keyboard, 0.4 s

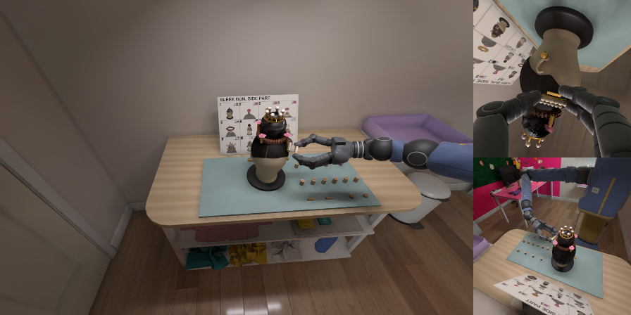R 239 459 559, -92 26 29, -23 21 -95, 36, tips 0 -30 176, 15 20 176, -15 36 178. Base. Camera 660, 0 66 75, 100 1 0

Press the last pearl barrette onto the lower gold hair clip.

> a8 f2 w2 j1 x15
